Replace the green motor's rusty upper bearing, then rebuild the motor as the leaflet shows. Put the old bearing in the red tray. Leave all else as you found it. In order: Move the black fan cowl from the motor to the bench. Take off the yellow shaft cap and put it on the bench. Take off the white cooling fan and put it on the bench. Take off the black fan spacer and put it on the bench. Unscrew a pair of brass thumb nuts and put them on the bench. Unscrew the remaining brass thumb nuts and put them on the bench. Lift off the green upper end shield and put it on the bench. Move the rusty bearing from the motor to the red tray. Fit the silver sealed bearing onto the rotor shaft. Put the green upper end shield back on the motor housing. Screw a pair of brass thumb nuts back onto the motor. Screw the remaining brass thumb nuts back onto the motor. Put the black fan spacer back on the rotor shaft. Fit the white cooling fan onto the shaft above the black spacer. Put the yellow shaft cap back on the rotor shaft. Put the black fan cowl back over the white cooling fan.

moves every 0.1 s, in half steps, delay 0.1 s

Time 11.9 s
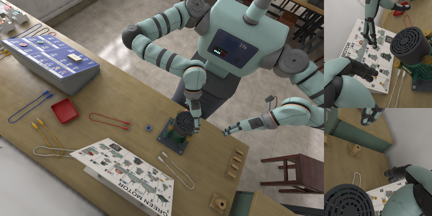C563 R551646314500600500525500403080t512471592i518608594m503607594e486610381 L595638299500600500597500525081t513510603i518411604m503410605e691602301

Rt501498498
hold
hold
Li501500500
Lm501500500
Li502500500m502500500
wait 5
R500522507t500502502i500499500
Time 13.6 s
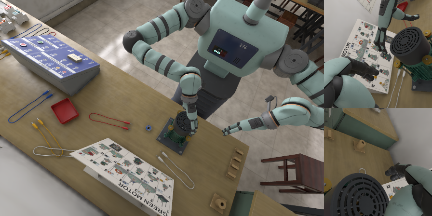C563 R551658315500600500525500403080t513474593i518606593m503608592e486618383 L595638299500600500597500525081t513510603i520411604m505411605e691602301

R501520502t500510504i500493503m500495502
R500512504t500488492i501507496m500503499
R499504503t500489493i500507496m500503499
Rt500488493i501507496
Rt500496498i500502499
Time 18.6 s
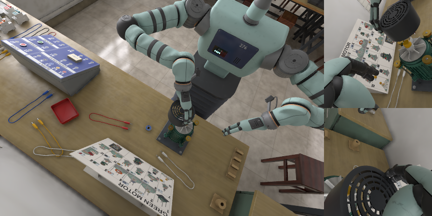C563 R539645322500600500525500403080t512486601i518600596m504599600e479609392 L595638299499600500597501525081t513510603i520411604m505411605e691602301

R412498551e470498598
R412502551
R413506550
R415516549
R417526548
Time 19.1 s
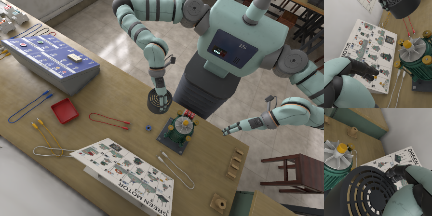C563 R515646336500600500525500403080t513486601i518600596m503599600e472606419 L594638299499600500597501525081t513510603i520411604m505411605e691602301

R422540545
R430552542
R438564537
R447574532
R457582526i498479506m501477503
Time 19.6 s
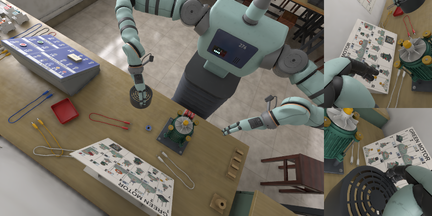C563 R495662347501600500525500403080t513486601i518600596m503599600e473606439 L594638300500600500597500525081t513510603i520411604m505411605e691602301

R466588521
R477592516
R484592512
R489586509
R494578506
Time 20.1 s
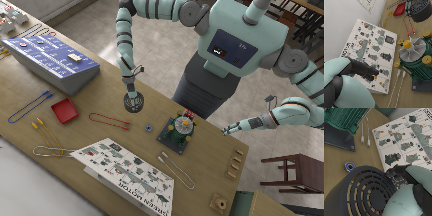C563 R487687351501600500525500403080t513486601i518600596m503599600e475617442 L594638299500600500597500525081t513510603i520411604m505411605e690602301

R498566504t499533504
R499554503
R501540502
R503528501
R503520501
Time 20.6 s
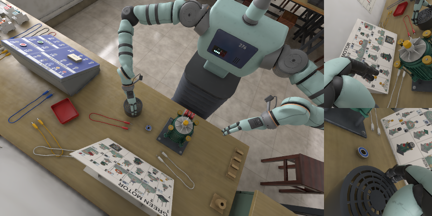C563 R486704352501600500525500403080t513486601i518600596m503599600e477628440 L594638299500600500597500525081t513510603i520411604m505411605e690602301

R501516502m502476503
R501506502
hold
hold
L485496507t500495501i500508501m500506500
Rt498532504 L466496514t500489501m500511500
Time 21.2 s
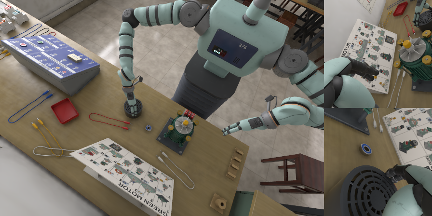C563 R486707352500600500525500403080t513486601i518600596m503599600e478631439 L594638299500600500597500525081t513510603i520411604m505411605e690602301

R501500502 L447496520t500492501i500506500m500511500
L431498525t500495500i500505500m500505500
L420500530t500499500i500501500
L415502533500500500500t500486501i500507501m500506500e395522470
L413510534t500498500i500502500m500502500e396526479
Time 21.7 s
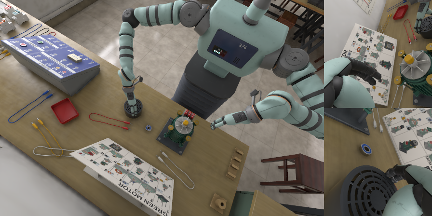C563 R486707352500600500525500403080t513486601i518600596m503599600e478631439 L578638305500600500597500525067t513501605i520421605m505421605e672607292

L413520534t500489500i500506500m500506499
L420534530t500504499i500499499m500499500
L429548526i500498500m500498500
Rt498531504i499479506m501475504 L451558520
L472560512i500499500
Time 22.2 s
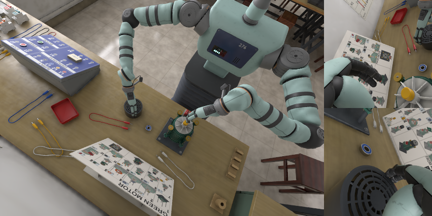C563 R486707352500600500525500403080t513486601i518600596m503599600e478631439 L555647313501600500597499525058t513495605i520424605m505425605e645614290

L489550505
L499536503
L501518502
hold
hold
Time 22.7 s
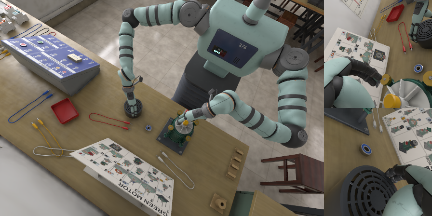C563 R486707352500600500525500403080t513486601i518600596m503599601e478631440 L551659315500600500597500525062t513498604i520423605m505423605e642623292

L503498501
hold
hold
L504498500
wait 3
Rt498530504i498479506m502474503 L504512500t500494500i500506500m500506500
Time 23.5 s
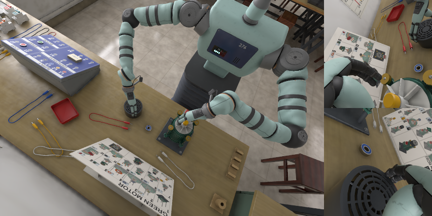C563 R486707352500600500524500403080t513486601i518600596m503599601e478631440 L551659315500600500597500525062t513498604i520423605m505423605e642624292

L504526500t500488500i500512500m500511500
L504522500t500487500i500512500m500512500
L503512501t500488500i500512500m500512500
Lt500490500i500512500m500512500
Lt500491500i500512500m500512500
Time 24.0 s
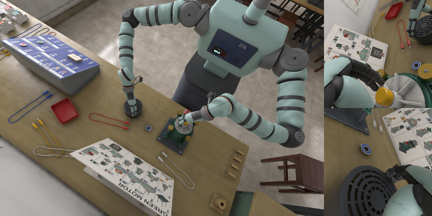C563 R486707352500600500524500403080t513486601i518600596m504599601e478631440 L551664314500600500597500525036t513485604i520437605m505436605e643627293

Lt500490500m500510500
Lt500491500i500506500m500505500
L503498501t500497499i500503499m500502499
Lt501487495i499508497m500507496
Lt503476490i498513495m499512494
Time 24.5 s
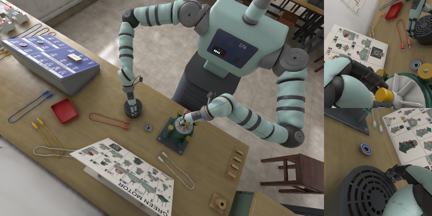C563 R486707352500600500524500403080t513486601i518600596m504599601e478631440 L551664314500600500597500525017t513477605i520447606m505447606e643627293

Lt503473488i497514494m499514493
Lt503472488i497515494m499515493
Lt503473489
Rt499530504m501473503
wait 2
L503496501
L500490500
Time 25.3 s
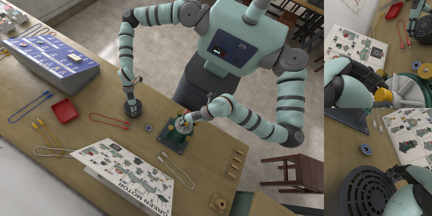C563 R486707352500600500525500403080t513486601i518600596m504599601e478631440 L551664314500600500597500525015t513475604i520448605m505447605e643627293

L500484500
L500478500
L501480502
L501488502
L503492501
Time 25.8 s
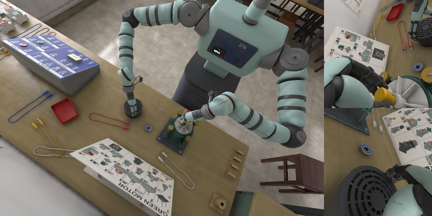C563 R486707352500600500525500403080t513486601i518600596m503598601e478631440 L551661314500600500597500525014t513475604i520448605m504449605e642625292

hold
hold
hold
Rt499515504i499490504m501487503 L504490500t503477491i498513496m500511495
Rt501500500i500500501m500500501 L511484495t502480493i498511497m500510496
Rt500499499i500501499m500501499 L527488486t502483494i498510497m500508497
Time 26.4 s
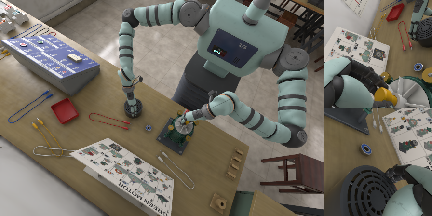C563 R486707352500600500525500403080t513485601i518600596m503599601e478631440 L551660314500600500597500525014t513475604i521448605m505449605e643624292

R503498501t497499499i500501499m500501499 L543494474t501486495i497509497m500507497
R503484501t500498499i500501499m500501498 L558502465t501489497i498508498m500506498
R503468501t500498499i500502498m500502498 L568512459t501490498i498507498m501505498e577508507
R504448500t499491494i499505497m500509492 L573528458t501488496i499508497m500506497
R506430499t500488491i499505496m500510491 L571546459t501488497i499507498m500505498
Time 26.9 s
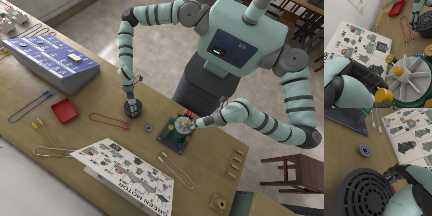C563 R486704352500600500525500403080t513482599i519603594m503602599e477629440 L564660306500600500597500525016t513477604i520448606m505448605e658623292

R513414494i500505497m500507494 L560562464i499506498
R522404489500500500500t501495495i500503498 L550576470t502484495i498508497m500506497
R535406481 L539584476m500507497
R549412473 L531590481t502483495
R559422467t500499499 L523592488
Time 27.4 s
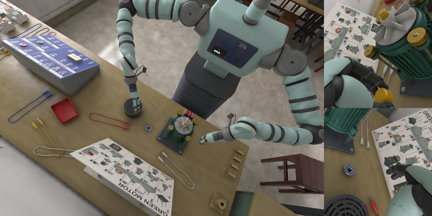C563 R491681349500600500524500403080t512470590i518609590m503611591e474616441 L579679297500600500597500525015t513476604i520449605m505449605e675630299

R571432462 L518592491
R579444457 L513586494
R582454455 L508578498
R586462453 L504564500
R589472451 L503550501
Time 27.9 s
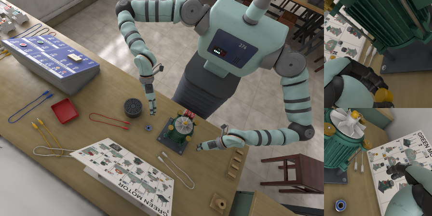C563 R510664338500600500524500403080t512469589i518610590m503611591e473616427 L583704294500600501597500524015t513476604i520448605m505449605e677642305

R589478451 L501538502
R592482451 L502528503
R592488451 L502520503
R590490452 L501516502
R584494456
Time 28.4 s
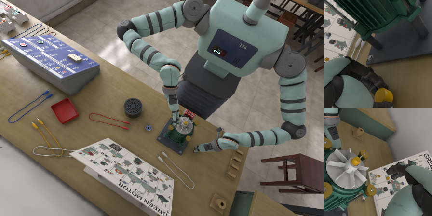C563 R535659324500600501524501403080t512469589i518610590m503611591e478621399 L583715294500600500597500525015t513476604i520448605m505449605e675648308

R571498462
R545506478
R521514492
R506510499
R501502502
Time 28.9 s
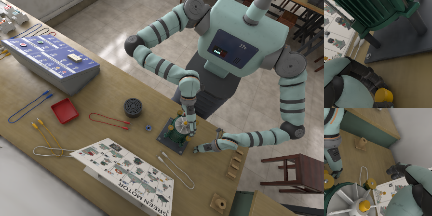C563 R551661315500600501524501403080t512469589i518610590m503611591e487624384 L583716294500600500597500525015t513476604i520448605m505449605e675648308

hold
hold
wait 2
L497498502
hold
hold
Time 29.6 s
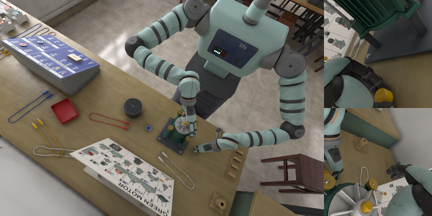C563 R551661315500600500525500403080t512469589i518610590m503611591e488624384 L583716294500600500597500525015t513476604i520448605m505449605e675649308

hold
Ri500500501
Rt500504504i501495505m500497503
Rt502510509i502487510m501490508
Rt501517513i502485511m502483512
Rt502516510i501484509m502482511
Rt501511506
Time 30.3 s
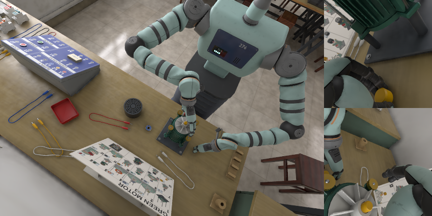C563 R551661315500600500525500403080t514478597i520600599m504602599e488624384 L583716294500600500597500525015t513476604i520448605m505449605e675649308

Rt499506503
hold
hold
R501500502t499506501i500490501m500494500 Lt500492498i499504499m500503499
R501502502t500511501i500484501m500489500 L499498503500498500500t500499500i500501500m500501500
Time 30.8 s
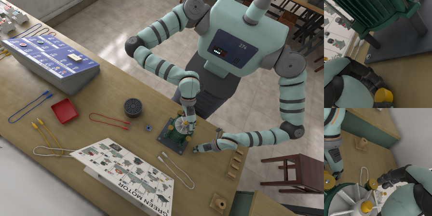C563 R551661315500600500525500403080t513490603i520589604m506589605e488624384 L583716294500600500597500525015t513476604i520448605m505449605e675649308

R499504503t500515501i500485501m500488500 Lt500501500i500499500m500499500
R499506503t500513500i500487500m500488500 Lt500501500i500498500m500498500
R501510502t500511500i500487500m500488500 L501494502t500502500i500497500m500498500
R501514502t500512500i500488500m500488500 L501488502t500502500i500497500m500497500
R499512503t500512500i500488500m500488500 L501480502498502501500t500508500i500491500m500490500
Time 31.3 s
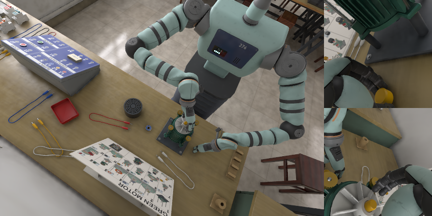C563 R551664314500600500525500403046t513509605i520565605m505571605e488626384 L583716294500600500597500525021t513479605i520446606m505446605e675649309

R499510503t500511500i500495500m500488500 L499476503t500512500i500486500m500486500
Rt500510500i500495500m500489500 L499470503502502499500t500516500i500483500m500483500
Rt500501500i500498500m500499500 L499464503503504501500t500516500i500484500m500484500
Rt500506498i500494499m500498499 L501458502503504501500t500510500
Rt500507498i499493499m500498499 L498454501503506501500
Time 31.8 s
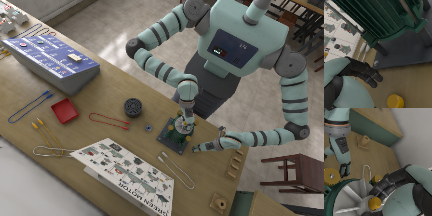C563 R551666315500600500525500403024t513520605i520556605m505558605e488628384 L583708294499600501597500523060t512497605i520425606m505425606e676645306

R501498502 L498450501504506500500
Rt501504499 L498444504505506501500
Rt501502500i500496499m500501500 L498444504505506501500m500499500
Rm500501500 L498444504504506500500
L494442506504508500500
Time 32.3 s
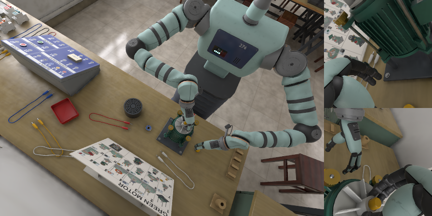C563 R551666314500600500525500403021t513521604i520554606m505556605e488628384 L582694294499600505598500518066t512500605i520422606m505422605e677636302

R499496503 L494444506504508500500
R499486503 L493444504505506501500
R500474504 L492444507505506501500
R500464504 L489444509503506501500
R499458503 L489444509503506501500
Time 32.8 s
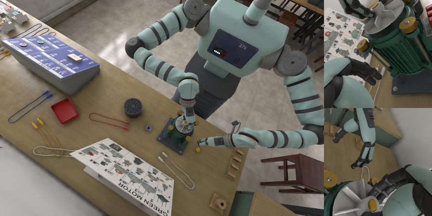C563 R551663315500600500525500403021t513521604i520554606m505556605e488626384 L580679296499600509599500511066t512500605i520422606m505421605e677626298

R499456503 L487446510504508500500
R497456507 L484448512504508500500
R485466521500498500500t501504499i499496499m500498500 L481450514505506501500
R469476538 L477450516505506501500
R452486555500498500500 L470454520504506500500
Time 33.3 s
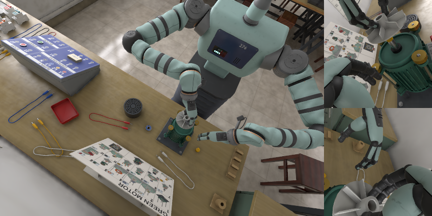C563 R549653317500600500525500403021t513521604i520554606m505556605e485618384 L576665298499599513600500505066t512500605i520422606m505421605e673619295

R440494567500496500500 L468460524504506500500
R436504572t501506499i499495499 L463466527504506500500
R435514574502498499500t501507499m500499500e468502606 L459474529504508500500
R441534568502496499500t501508499i499494499 L457484529504508500500
R447554560501496502500m500498499 L457492529504506500500
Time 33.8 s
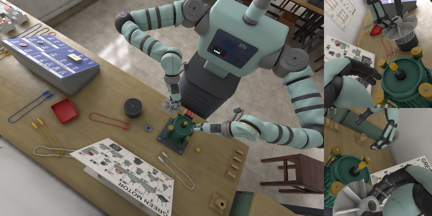C563 R532654335501600499528499404020t513522604i520554606m505555605e475616408 L566656305501598518600500498066t512500605i520422606m505421605e663616291

R456570550501496502500 L459498529503506501500
R467580541503496501500 L461498528503506501500
R475588532t501508498 L465498523503504501500
R481592523500498500500 L470498520504504502500
R489594516500496500500 L478504518503504501500
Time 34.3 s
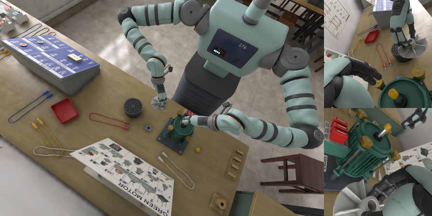C563 R522677347500600500531500405019t513522605i520554606m505554604e474623429 L554656312502598521600499492066t512500605i520422606m505421605e650617290

R494592513500496500500 L485510514
R496588509 L492512507501502502500
R497580507499498503500 L499512503
R500566504499496503500
R501552502
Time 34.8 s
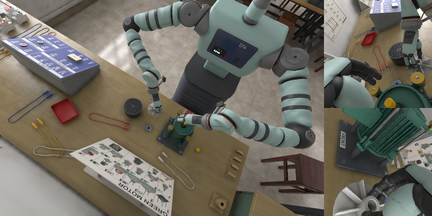C563 R520702349500600501534500406019t513522604i520554606m505554604e479636434 L551659315502597522600500490066t512500605i520422606m505421605e646620291

R501538502 L501496502500500500500
R503526501 L501498502
R503522501500500500500
R501516502
R501508502
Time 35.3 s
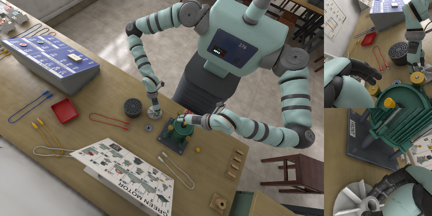C563 R519712349500600501535500406019t513522604i520554606m505554604e482642433 L551659315502597522600500490066t512500605i520422606m505421605e645620291

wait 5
Rt501507499i499493498m500499500 L503496501
hold
hold
hold
Li500499500m500501500
Lt500503500i498496500m499511498
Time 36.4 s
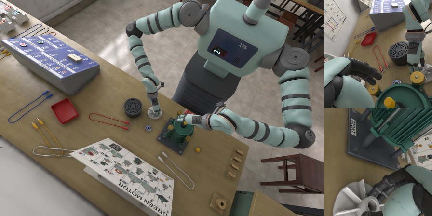C563 R519712349500600501535501406019t513522604i520554606m505555605e482643433 L551659315502597522600500490066t512500605i520422606m505421605e646620291

Lt500506499i495492499m499531485
Lt501509499i494491499m499537469
Lt501508498i495494498m500528465
Lt500505499i498497499m501512475
Li499499499m501503490
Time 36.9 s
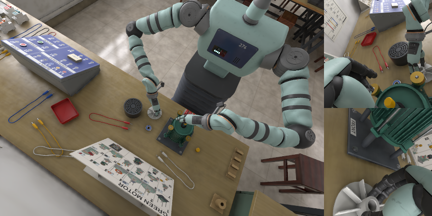C563 R519712349500600501535501406019t513522604i520554606m505555605e482643433 L551659315502597522600500490059t513509603i514413605m504462572e646620291

Lm501501494
Lm500500496
L503498501t500497501i499506501
L503506501t500492501i499513495
L501516502t500490498i499517488
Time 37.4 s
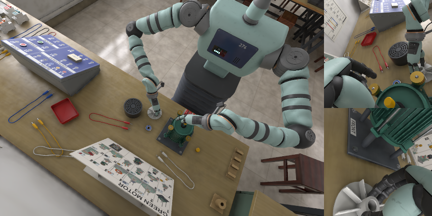C563 R519712349500600501535501406019t513522604i520554606m505555605e482643433 L551660314502597522600500490058t512509604i513415604m505463563e646620291

L501522502t500488492i500513487
L501526502t500488487i501509492
L501528502t501490489i501503498
L501530502t501490493i501504500
L501528502t500500501i500502500m500500499
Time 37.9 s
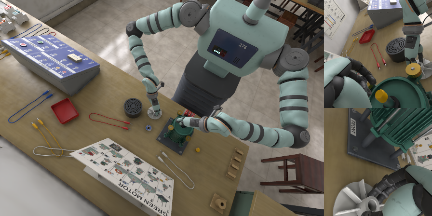C563 R519712349500600501535501406019t513522604i520554606m505555605e482643433 L551667315502597522600500490030t513490592i513434592m505463563e646624292

L503524501t500498500i501508498m500500498
L503520501t500498499i500501500m500501500
L501516502t500494497i500503499m500501499
L501512502t500497499i500498501m500500501
Rt502507499 L501508502
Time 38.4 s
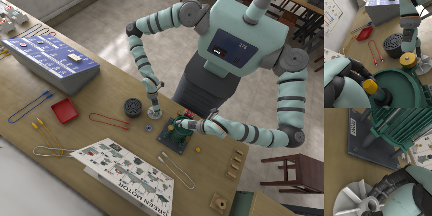C563 R519712349500600501535501406019t513522604i520554606m505555605e482643433 L551674315502597522600500490022t513485591i514439591m505464562e646629293

L501504502
hold
hold
hold
Rt501504499i500496499 L503500501t500495500i500506500
Rt499500500i500499500m500499500 L502502499t501490499i501511500
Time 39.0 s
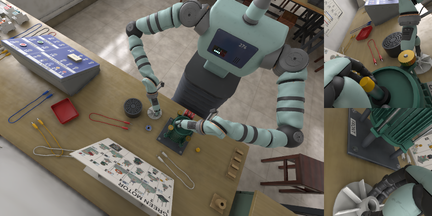C563 R519712349500600501535501406019t513522605i520554606m505555605e482643433 L551675315502597522600500490022t513485591i514438592m505463562e646630294

Rt500499500i500501500m500501500 Lt500497499i500501499
Rt500498500i499502500m500502500 L501498502t500497499i500502499m500500497
R501492502t500497500i500503500m500503500 Lt500498499
R501484502t500496500i500503500m500504500
R503470501497504499500t500492500i500510499m500509500 Lt501497499i501503499m500500497
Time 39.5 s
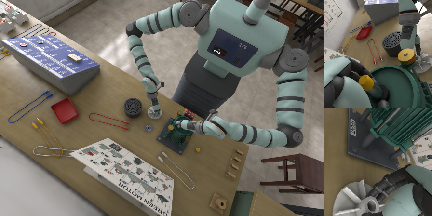C563 R519711349500600501535501406024t512519604i520556606m506557605e482642433 L551676315502597522600500490013t514479590i514443591m505463560e646630294

R503460501498510501500t500494500 Lt501496499i501504499
R503450501500516500500 Lm500500497
R504442500500520500500 Lm500500497
R506438499500522500500 L501486502
R508436498500524500500 L501472502m500500498
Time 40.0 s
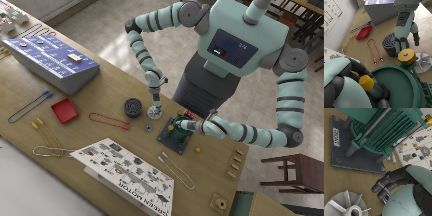C563 R520699349500600500522500402040t512513604i520566605m506565605e481640436 L551675315502597522600500490012t514478590i515444591m505463556e646630294

R511436495500526500500 L503462501
R512436493500526500500 L503456501
R515438491500524500500 L501454502
R520440490500524500500 L503454501
R522440487500526500500 L515460493500498500500
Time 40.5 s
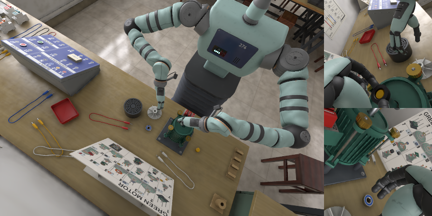C563 R523682347500600500498500400040t512513604i520566605m506565605e480639433 L551665315502597522600500490012t514478590i515444591m505463554e646624292

R527444483500526500500 L530466480500496500500
R536448478501524502500 L550480463500494500500
R541454475501524502500 L565492449500492500500
R546462472500524500500 L577498442500490500500
R548472471500524500500 L582500439502490499500
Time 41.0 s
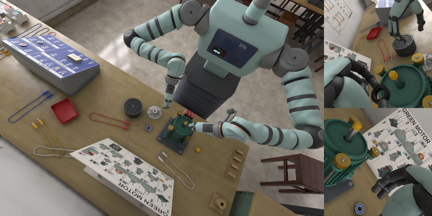C563 R532668341500600500474500404040t512513604i520566605m506565605e482640415 L563659305501598522600500496012t514478590i515444591m505463554e657619291

R550480470501526502500 L581504437502490499500
R550486470501524502500 L579512438500490500500
R543492471500520500500 L577526442500490500500
R536498478500518500500 L572542445499490498500
R523502488498512501500 L563558453499490498500
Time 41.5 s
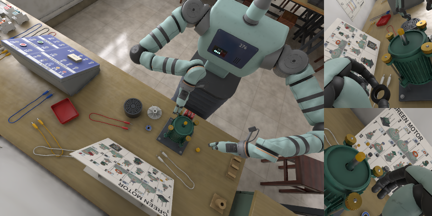C563 R544665333500600500453500412040t512513604i520566605m506565605e491641390 L585664287498597523600501506012t514478590i515444591m505463554e678617296

R513506494498508501500 L552572459499490498500
R506512499 L541582468500490500500
R501516502 L532590476500488500500
R498516504 L525594483499488498500
R498514504 L521596488497490499500
